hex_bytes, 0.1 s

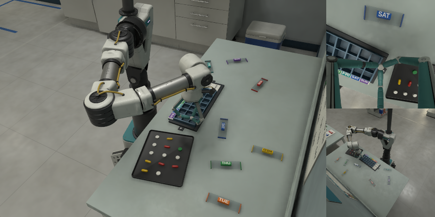R 67 859 840, 0 100 0, -55 0 -84, 14, tips 0 -13 167, 12 6 167, -12 6 167. Base. Camera 1744, -5 68 74, 100 7 0

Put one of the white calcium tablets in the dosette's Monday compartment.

7F16FB8047F87FD7F2FFF800800800800800800800800800800800800
